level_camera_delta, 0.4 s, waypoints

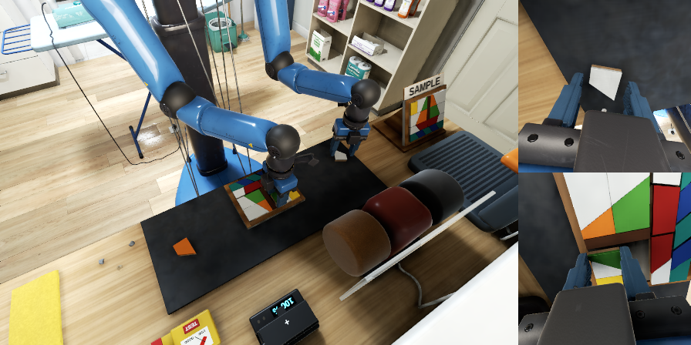R 51 616 381, 0 100 1, -48 0 88, 39. L 276 626 563, 0 100 0, -100 0 0, 53. Base. Camera 1449, 0 80 60, 100 0 0

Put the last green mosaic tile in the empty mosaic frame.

R501509499500500500494 L500512500 B500500500
